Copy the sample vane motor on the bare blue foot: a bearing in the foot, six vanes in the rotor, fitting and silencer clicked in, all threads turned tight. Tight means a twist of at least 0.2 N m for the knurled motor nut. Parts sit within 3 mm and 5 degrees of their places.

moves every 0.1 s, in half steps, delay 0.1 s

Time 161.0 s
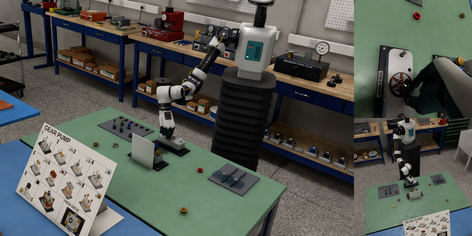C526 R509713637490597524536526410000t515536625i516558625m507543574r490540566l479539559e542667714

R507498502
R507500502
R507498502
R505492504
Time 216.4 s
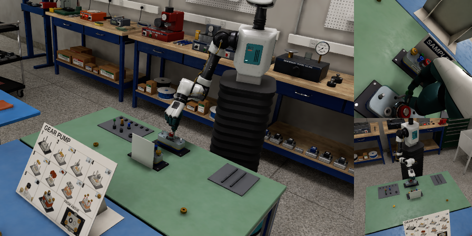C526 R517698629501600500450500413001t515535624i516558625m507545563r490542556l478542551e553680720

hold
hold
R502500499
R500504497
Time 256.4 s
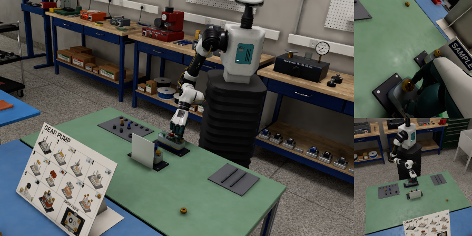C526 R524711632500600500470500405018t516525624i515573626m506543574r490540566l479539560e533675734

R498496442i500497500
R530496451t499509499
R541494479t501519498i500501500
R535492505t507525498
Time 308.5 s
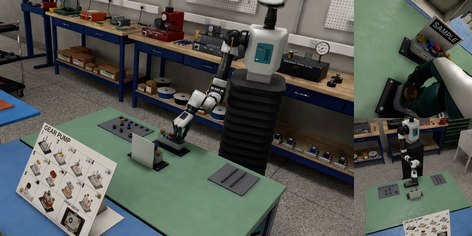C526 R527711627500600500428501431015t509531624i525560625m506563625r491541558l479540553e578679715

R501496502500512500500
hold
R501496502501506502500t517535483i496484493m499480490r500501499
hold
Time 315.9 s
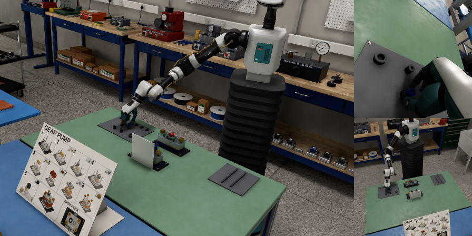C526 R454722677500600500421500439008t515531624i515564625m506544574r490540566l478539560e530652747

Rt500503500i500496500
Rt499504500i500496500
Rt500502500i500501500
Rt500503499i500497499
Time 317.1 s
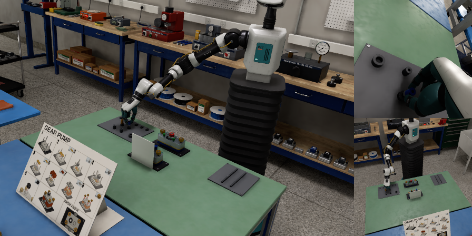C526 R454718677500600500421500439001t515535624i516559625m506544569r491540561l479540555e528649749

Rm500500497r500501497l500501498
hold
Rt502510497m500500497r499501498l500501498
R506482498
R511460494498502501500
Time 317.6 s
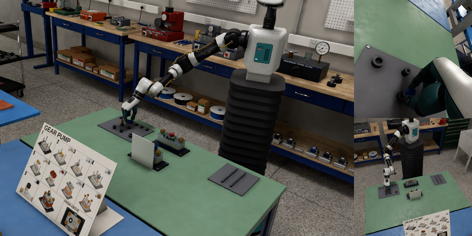C526 R454717677500600500421500439001t515535624i516559625m506544565r490541557l479541553e528648749

R528438484m500501499r500501499l500501499
R552430470
R580432453
R601440440
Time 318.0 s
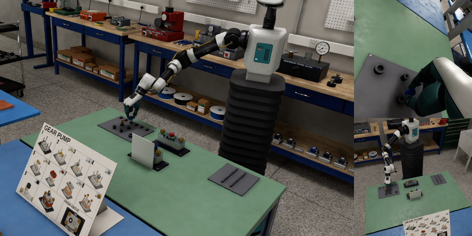C526 R459708674499600499420499440002t516535624i516559625m507545563r490542556l478542551e525641754

R611452435
R616464431
R619474429
R621480425
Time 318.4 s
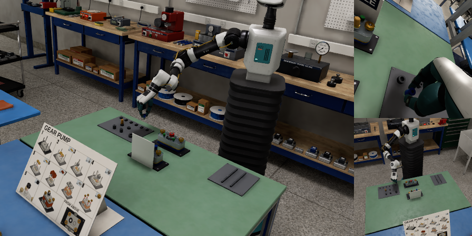C526 R476699664499600499420499440002t516535624i516559625m507545563r490542556l478542551e527644754

R620486426
R621494425
R618502427500498500500
R613508431
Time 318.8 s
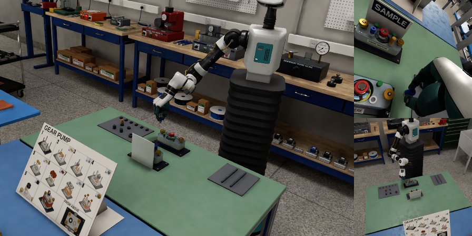C526 R501696649500600499420499440002t516535624i516559625m507545563r490542556l478542551e545667739

R597516443
R579526455
R551536471
R526540485
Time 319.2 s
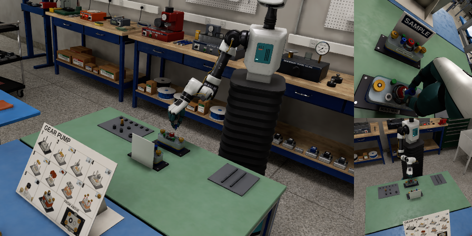C526 R520699637500600499420499440002t516535624i516559625m507545563r490542556l478542551e569678722

R508536497
hold
hold
hold
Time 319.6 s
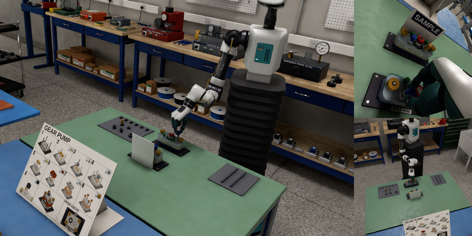C526 R523706635500600499420499439002t516535624i516559625m507545563r490542556l478542551e574680721

R503498500
hold
R501502502
R501504502
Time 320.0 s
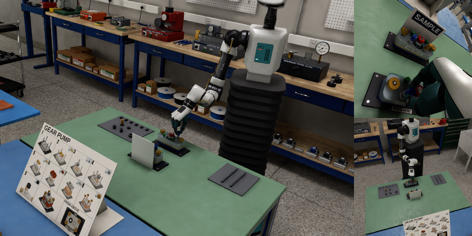C526 R523706635500600499420499439002t516535624i516559625m507545563r490542556l478542551e574680721

R503506500
R502506499
R502508499
R503508500
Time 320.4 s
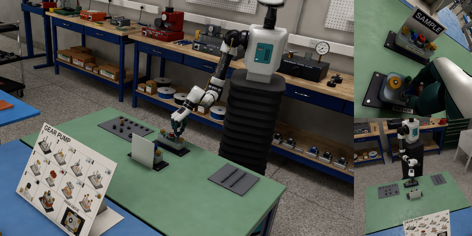C526 R523708635500600499420499439000t516536623i516558624m507545563r490542556l478542551e574680722

R503498500
hold
hold
hold
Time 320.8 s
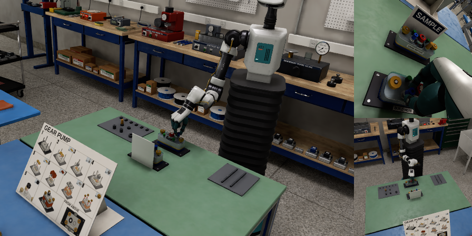C526 R523708635500600499420499439002t516535624i516560624m507545563r490542556l478542551e575680722

hold
hold
hold
hold
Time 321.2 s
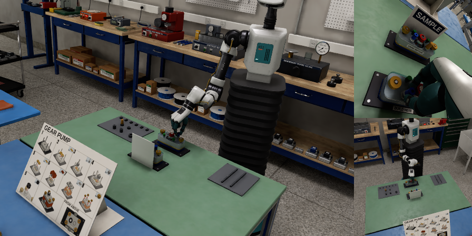C526 R523708635500600499420499439002t516535624i516560624m507545563r490542556l478542551e575680722

R500500500
R501504502
R503506500
R503504500
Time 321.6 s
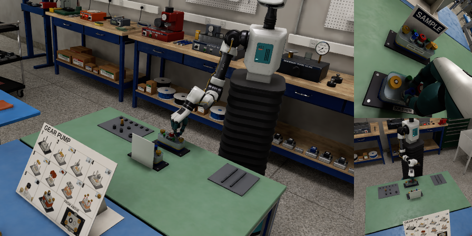C526 R523709635500600499420499439002t516535624i516560624m507545563r490542556l478542551e574680722

hold
hold
Rt501507498i501494498r500501500
Rt500502500i500498500r500501500
Rt500499500i500501500r500499500
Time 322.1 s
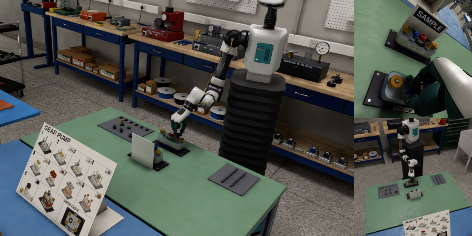C526 R523709635500600499420499439002t516535624i516560624m507545563r490542556l478542551e575680722

Rt500497500i500503500r500499500
hold
Ri500502500
Ri499500500
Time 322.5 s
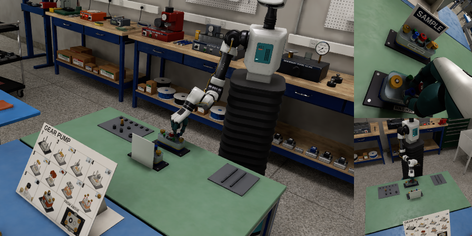C526 R523709635500600499420499439005t516533624i516562625m507545563r490542556l478542551e575680722

Rt500497500i500501500m500501503r500499502l500500502
R502494499t499497500i499502500m500500505r500499506l501498505
R502486499t499497501m500497506r500500505l501497505
R503476500i499502501m500498507r500499503l501498505
R503470500m500501504r500500502l500500502
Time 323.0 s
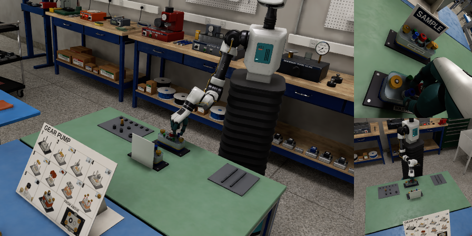C526 R523709635500600499420499439010t515529624i515565625m507544567r490541561l479540555e575680722

R504470502t500499500m500501504r500500502l500500502
R509478505r500500502l500500502
R519490511r500500502
R523496513m499500502r500500502
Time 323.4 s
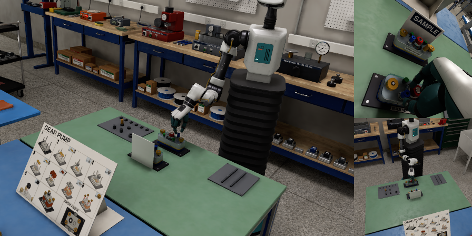C526 R524704636500600499420499439012t515528625i515566626m507544573r490541563l479540558e574680721

R523498513503500500500r500500502l500499501
hold
hold
R503498500
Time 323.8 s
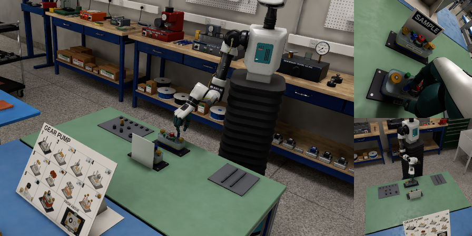C526 R527704638500600500420500439012t515528625i515566626m506544574r490541566l479539560e577680723

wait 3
R502498499
R502500499
R502504499
R503506500
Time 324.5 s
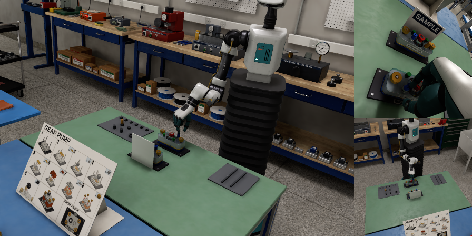C526 R527704638500600500420500439012t515528625i515566626m506544574r490541566l479539560e577680723

R504510502
R504514502
R504518502
R505522504
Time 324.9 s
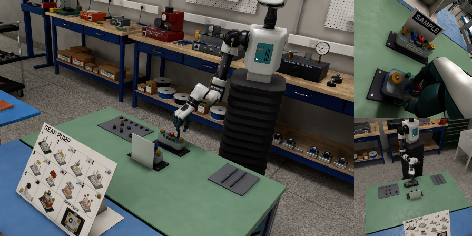C526 R527705638499600499420498440012t515528625i515565625m506544574r490541566l479539560e578681723

R506526505
R506530505i500501500
R506530505
hold
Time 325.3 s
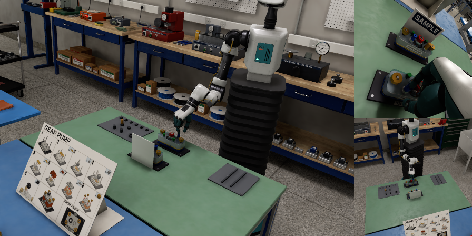C526 R527705638497600497420496440012t515528625i515565625m506544574r490541566l479539560e578681724

Ri500501501
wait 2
R505520504
R505512504i500502502
R504502502
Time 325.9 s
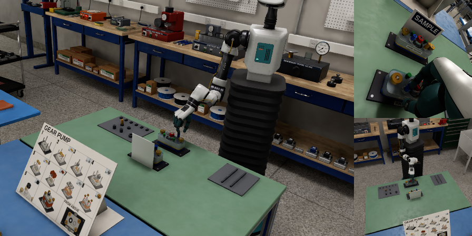C526 R527705638497600497420496440012t515528625i515565625m506544575r490541566l479539560e578681724

R502496499
R495496494
R487496490
R482496486
